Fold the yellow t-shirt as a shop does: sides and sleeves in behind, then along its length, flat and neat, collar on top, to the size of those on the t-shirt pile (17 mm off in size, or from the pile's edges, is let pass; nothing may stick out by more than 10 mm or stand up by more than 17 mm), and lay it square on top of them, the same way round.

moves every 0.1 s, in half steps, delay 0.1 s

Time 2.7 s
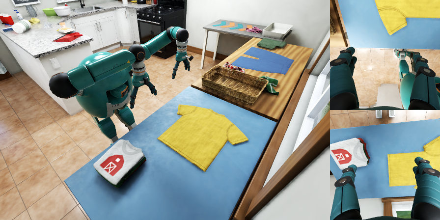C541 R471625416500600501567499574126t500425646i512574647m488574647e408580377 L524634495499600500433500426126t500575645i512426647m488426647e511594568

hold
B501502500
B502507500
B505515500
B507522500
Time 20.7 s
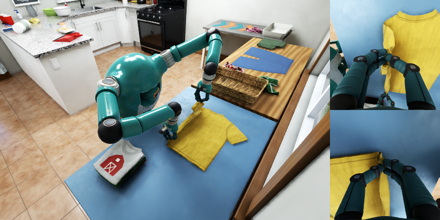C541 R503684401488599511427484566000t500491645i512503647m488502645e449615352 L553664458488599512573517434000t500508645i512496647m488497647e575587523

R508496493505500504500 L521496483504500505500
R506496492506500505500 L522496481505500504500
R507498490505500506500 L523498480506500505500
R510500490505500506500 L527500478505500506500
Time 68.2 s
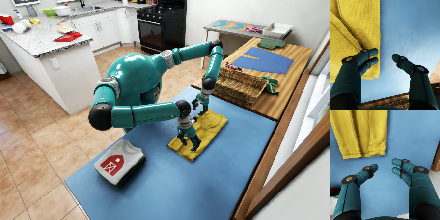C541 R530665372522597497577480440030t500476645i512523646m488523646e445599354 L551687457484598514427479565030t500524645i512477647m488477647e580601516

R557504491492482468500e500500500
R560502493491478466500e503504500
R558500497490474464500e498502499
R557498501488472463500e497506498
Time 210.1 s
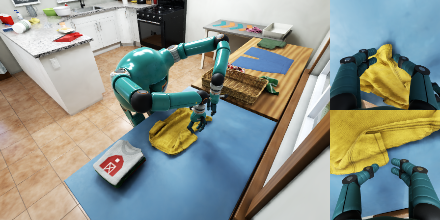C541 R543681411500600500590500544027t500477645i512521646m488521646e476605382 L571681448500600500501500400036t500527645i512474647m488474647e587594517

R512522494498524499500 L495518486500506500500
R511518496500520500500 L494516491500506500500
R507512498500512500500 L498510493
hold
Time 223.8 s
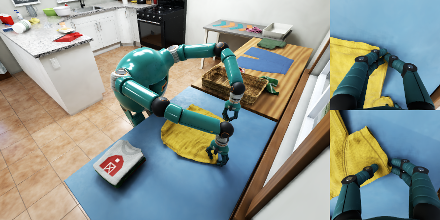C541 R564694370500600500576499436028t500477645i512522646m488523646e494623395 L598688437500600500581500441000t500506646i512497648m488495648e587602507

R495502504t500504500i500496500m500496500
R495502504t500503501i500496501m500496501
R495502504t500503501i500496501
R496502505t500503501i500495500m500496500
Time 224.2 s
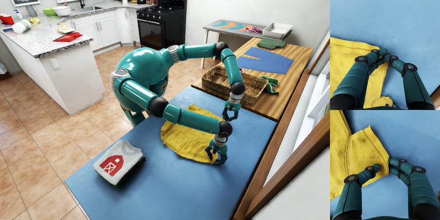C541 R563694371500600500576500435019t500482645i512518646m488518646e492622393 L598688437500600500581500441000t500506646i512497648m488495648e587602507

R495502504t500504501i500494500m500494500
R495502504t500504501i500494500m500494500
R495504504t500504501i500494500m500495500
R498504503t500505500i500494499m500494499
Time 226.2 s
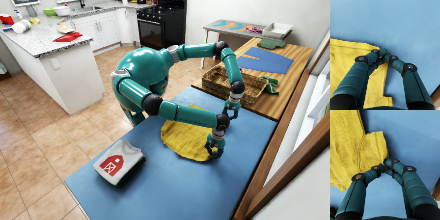C541 R560686374502600499577498436000t500493645i512505647m488506647e486614388 L597687438500600500578500438000t500506646i512497648m488495648e587602508

R499490502 L500500500500502500500
hold
hold
hold
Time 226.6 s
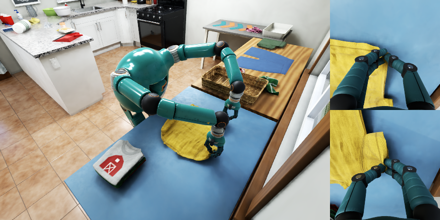C541 R560683374502600498576497436000t500493645i512505647m488506647e485612387 L597687438500600500578500437000t500506646i512497648m488495648e587601508

hold
R499500502 L499500502
R494490505498500499500 L498496503
R488480509 L495492506498500499500
R486474512500500497500 L493490510497500498500
R483474515500500497500 L493492510497502498500
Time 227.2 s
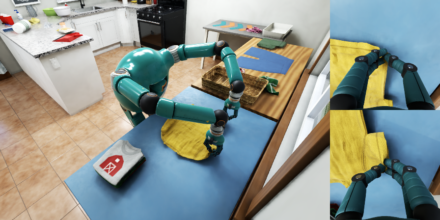C541 R558681375503600497577496436000t500493645i512505647m488506647e483610386 L597686439500600500577499437000t500506646i512497648m488495648e587601509

R482472517 L491490508498502496500
R481472518498500499500 L490490510
R480474520 L489492511497500498500
R476478522498500499500e472472491 L489494511497502498500
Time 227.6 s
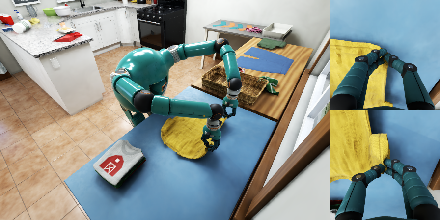C541 R555675379505600496576494436000t500493645i512505647m488506647e478605383 L595684441503600498577496436000t500506646i512497648m488495648e587598512

R475482523498500496500e471474488 L489494511497502498500
R473486525e471478488 L486496512497500498500
R471490525497502498500e470480490 L485500513496500495500e500492507
R469490527495502496500e469480491 L485500516496502495500e498482516
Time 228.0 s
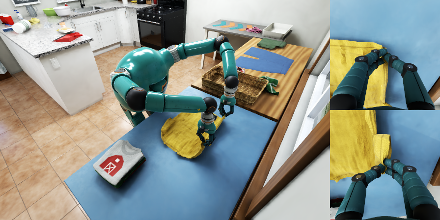C541 R549671384507600495576491436000t500493645i512505647m488506647e471600381 L592683443505600495576493436000t500506646i512497648m488495648e588595516

R465496529498500496500e467484490 L484502518496502495500e498484516
R467488533496500495500 L482494514494502495500e498482519
R462496534497502498500 L479502517494500495500e501490521
R464494533496502495500 L482500517495500494500
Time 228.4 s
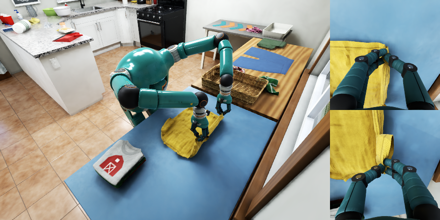C541 R541669391510599491575486436000t500493645i512505647m488506647e463595379 L588682447510599491575487435000t500506646i512497648m488495648e588591521

R466500532496502495500 L483502515496502495500
R466502532496502495500 L485502513496502495500
R466510532496500495500 L485504513494502495500
R466518532496500495500 L485506513494502495500
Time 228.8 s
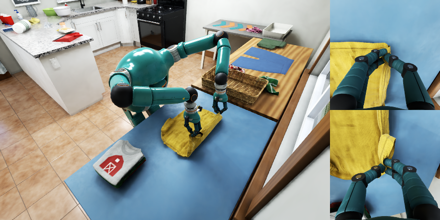C541 R535669397514598488574482435000t500494645i512505647m488506647e458593378 L585683450513598489574482435000t500506646i512497648m488495648e588590523

R464528530495502496500 L486510515495500494500
R467532530495502494500 L487510510495500494500
R471536528495502494500 L488510509495502494500
R473534525496500495500 L488512509495502496500
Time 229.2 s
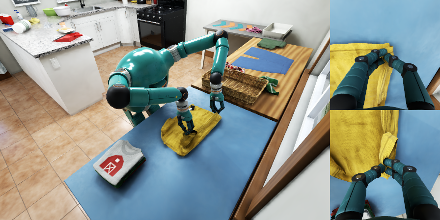C541 R527674403518597484572476435000t500494645i512505647m488506647e455594377 L583685452518597484573476435000t500506646i512497648m488495648e588590525

R476532522495500496500e504508498 L490512510495500496500
R481528518495500496500e506504499 L491510508495500496500
R483526515496500495500 L492508507495500496500
R485524513498500496500 L494510505496500495500
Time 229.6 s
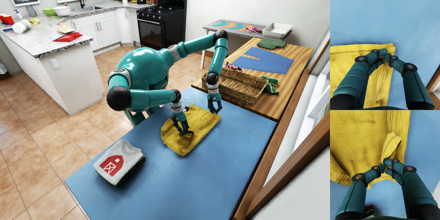C541 R522681407521596481571471436000t500494645i512505647m488506647e455596376 L580687454521596481571471436000t500506646i512497648m488495648e588590526

R486522512497500498500 L494510505
R489522511497500498500 L495510504497500498500
R491520508497500498500 L496508505497500498500
R492516507497500498500 L498506503497500498500
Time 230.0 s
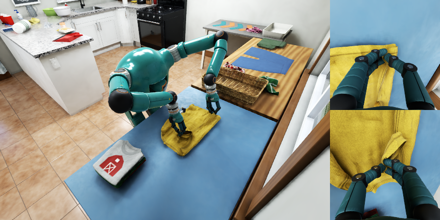C541 R519686410524595478570468437000t500494645i512505647m488506647e456599375 L579689455524595478570468436000t500506646i512497648m488495648e589591526

R496510505 L499504502e496496495
Le496496495
hold
R500498500
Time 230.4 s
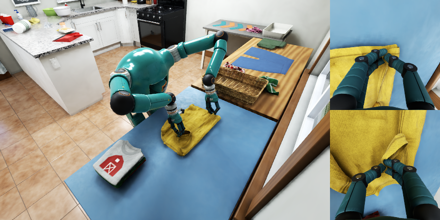C541 R518688411525594477570466437000t500494645i512505647m488506647e458601375 L579690456525594477570466437000t500506646i512497648m488495648e588591526

hold
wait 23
R497502500 L498502503
R494506501 L494504508502500501500
R493508502 L493506510
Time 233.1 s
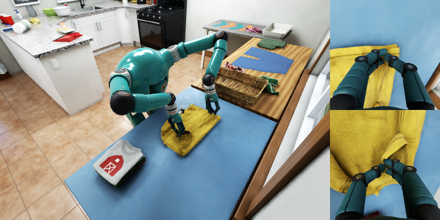C541 R518688411525594477570466437000t500494645i512505647m488506647e457600375 L579690456525594477570466437000t500506646i512497648m488495648e588591526

R492510504 L491506508503500502500
R492510504 L493506510
R493508502 L494506508502500501500
L496504505
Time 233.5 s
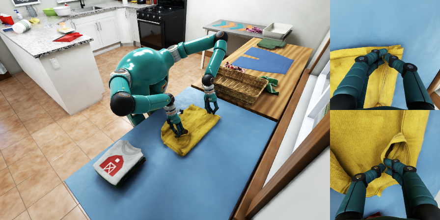C541 R517690412525594477570466437000t500494645i512505647m488506647e457602375 L577691458523595479570468436000t500506646i512497648m488495648e589592527

R499500502
hold
hold
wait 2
R499502502502500501500t500522487i500482490m500483491e502496501 L499502502504500505500t500477486i500519490m500519490
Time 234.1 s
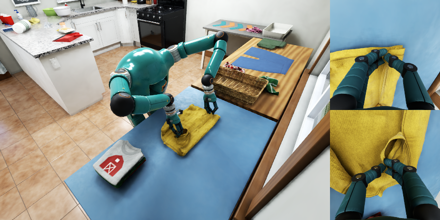C541 R516691412525594477570466437000t500494645i512505647m488506647e457602375 L577692458523595479570469436000t500506646i512497648m488495648e589592527

R498504503506500505500t500508494i500495495m500495495e502492501 L499504504508500509500t500491493i500505495m500506495e498496496
R498504503510500510500t500491499i500510498m500509499 L499504504511500511500t500509498i500488498m500491498
R495504504512500514500t500485501i500515500m500514500 L498504503513500513500t500515499i500483499m500485499
R496500502512500514500t500483502i500517501m500516501 L499498502512500514500t500518501i500481500m500483500
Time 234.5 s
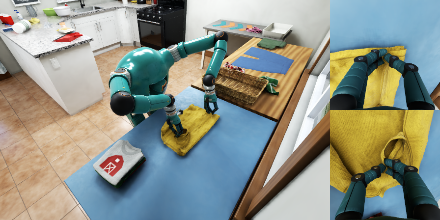C541 R515692412521596481571471436000t500493644i512507646m488507645e458601375 L576693459518597484572476435000t500507645i512496646m488494646e589592526

R495502504513500513500i500511501m500511501 L498498503513500515500t500512501i500488501m500489501
R494500505513500513500t500496500i500504500m500504500 L496500505513500515500t500504501i500495501m500496501
R492500507512500514500 L495500504513500513500
R490500510510500513500m500499500 L494500505511500511500i500501500m500501500
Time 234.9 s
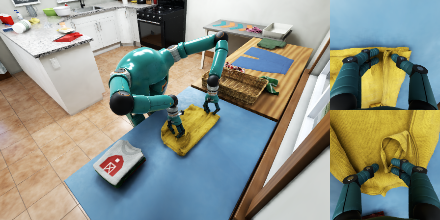C541 R514692414512599490573485434027t500477646i512521647m488522646e457601375 L575692460507600493574490433027t500523645i512479646m488479646e589592525

R487500510510500510500t500501500 L492498507510500510500t500499500
R483500512507500508500 L490500510507500508500
R481500511505500504500 L490500510504500505500
R480502513 L490500510502500504500
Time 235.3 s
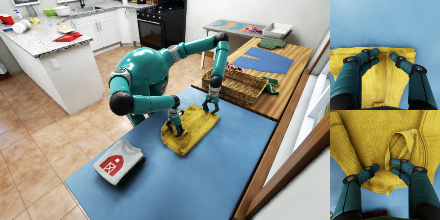C541 R511692416504600497574495433026t500478645i512521647m488521646e457601375 L573692462500600500574500433025t500522646i512479647m488480647e589593524

R480500513 L490500510503500502500
R480500513 L490498510
R482500514 L491496508
R483498512e497494500 L492488507
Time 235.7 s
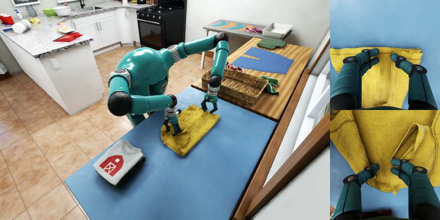C541 R507692419503600498574496433025t500479645i512521647m488521646e455601374 L571692464498600502574503433025t500522646i512479647m488480646e589593524

R486492509e498490503 L494480505
R488480509e492480504 L499468502
R491470506e489482504 L501464498e495486514
R500460500 L506462495e493482510
